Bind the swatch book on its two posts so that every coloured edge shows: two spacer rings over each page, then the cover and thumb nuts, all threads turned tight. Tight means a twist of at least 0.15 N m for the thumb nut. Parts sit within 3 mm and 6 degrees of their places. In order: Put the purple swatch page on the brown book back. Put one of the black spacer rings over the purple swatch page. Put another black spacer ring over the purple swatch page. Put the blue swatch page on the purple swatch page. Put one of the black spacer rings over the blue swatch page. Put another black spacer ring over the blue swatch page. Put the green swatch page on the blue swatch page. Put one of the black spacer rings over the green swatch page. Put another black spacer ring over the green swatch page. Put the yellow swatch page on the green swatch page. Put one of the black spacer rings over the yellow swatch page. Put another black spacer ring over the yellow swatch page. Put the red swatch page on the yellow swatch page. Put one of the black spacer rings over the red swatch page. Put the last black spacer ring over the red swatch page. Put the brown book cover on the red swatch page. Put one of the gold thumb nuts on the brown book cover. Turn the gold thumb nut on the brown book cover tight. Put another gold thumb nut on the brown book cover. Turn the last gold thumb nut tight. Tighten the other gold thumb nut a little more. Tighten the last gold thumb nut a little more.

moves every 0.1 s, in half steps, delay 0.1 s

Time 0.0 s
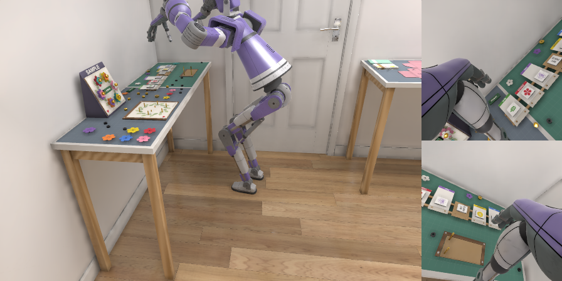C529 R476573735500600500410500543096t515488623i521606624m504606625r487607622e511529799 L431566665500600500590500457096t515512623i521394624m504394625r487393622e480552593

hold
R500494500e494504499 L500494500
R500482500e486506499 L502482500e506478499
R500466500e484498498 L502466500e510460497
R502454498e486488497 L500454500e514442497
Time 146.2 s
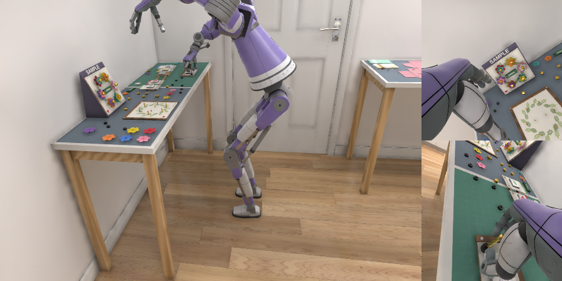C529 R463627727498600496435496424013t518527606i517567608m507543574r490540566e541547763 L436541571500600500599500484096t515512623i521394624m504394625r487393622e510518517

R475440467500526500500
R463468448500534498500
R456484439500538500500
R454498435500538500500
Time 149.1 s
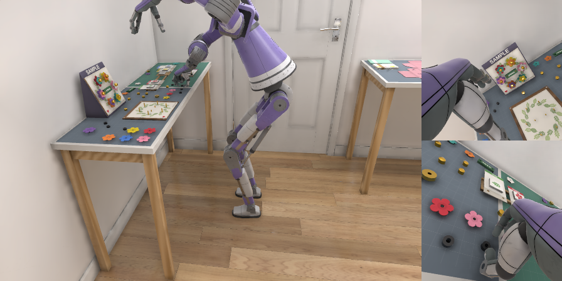C529 R453633660496600502409495542013t518527606i517567608m507543574r490540566e484584723 L436541571500600500599500484096t515512623i521394624m504394625r487393622e510518517

R500518498
hold
hold
Ri500499500
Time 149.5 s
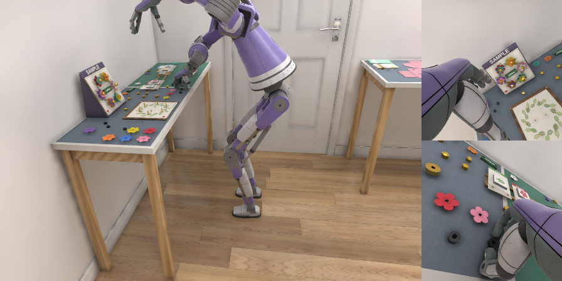C529 R453637659496600502409495542012t517527606i517567608m507543574r490540566e484586723 L436541571500600500599500484096t515512623i521394624m504394625r487393622e510518517

Rt500500501
Rt500502501i500497500
Rt500504501i501495500
Ri501495500
Rt500503500i501495500
Rt500502500i500495500
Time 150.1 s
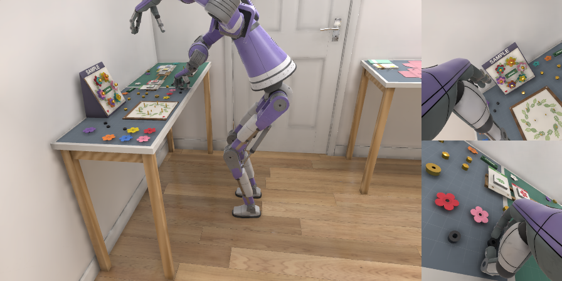C529 R453637659496600502409495542007t517530606i518562608m507543574r490540566e484586723 L436541571500600500599500484096t515512623i521394624m504394625r487393622e510518517

R498502502t500502500i500495500
Rt500499500i500499499
Rt501501499i501498498m500500498r500501498
Rt501502498i501497498m500500497r500500497
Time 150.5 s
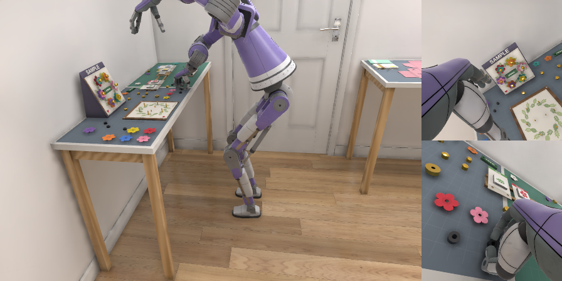C529 R452637659496600502409495542005t517531606i518559608m507543574r490540566e484586723 L436541571500600500599500484096t515512623i521394624m504394625r487393622e510518517

R500502500t500504499m500500497
R500498500i500496499m500500497r500500497
R500484500m500500497r500500497
R500464502m500500497r500500497e488482501
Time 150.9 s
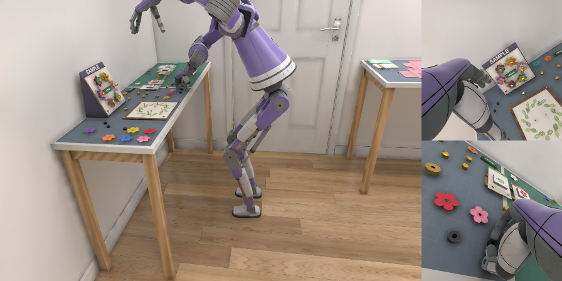C529 R453637659496600502409495542003t518533606i518559608m507543570r490540562e484586723 L436541571500600500599500484096t515512623i521394624m504394625r487393622e510518517

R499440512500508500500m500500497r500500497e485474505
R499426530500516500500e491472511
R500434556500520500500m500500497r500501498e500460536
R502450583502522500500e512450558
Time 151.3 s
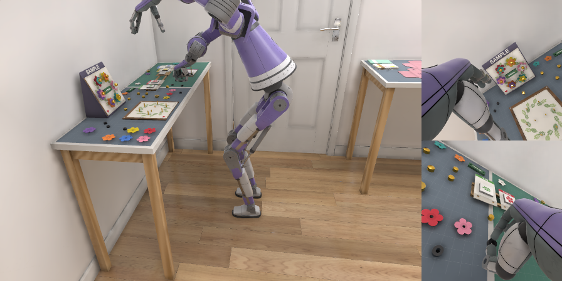C529 R452626662495600502412495547003t518533606i518559608m507544567r490540559e482581724 L436541570500600500599500484096t515512623i521394624m504394625r487393622e510518517

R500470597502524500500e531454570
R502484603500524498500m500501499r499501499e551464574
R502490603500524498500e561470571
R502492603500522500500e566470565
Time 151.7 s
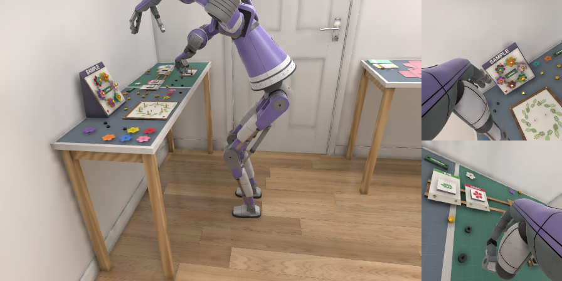C529 R453618684496600503422495562003t518533606i518559608m507544565r490542558e489572738 L436541571500600500599500484096t515512623i521394624m504394625r487393622e510518517

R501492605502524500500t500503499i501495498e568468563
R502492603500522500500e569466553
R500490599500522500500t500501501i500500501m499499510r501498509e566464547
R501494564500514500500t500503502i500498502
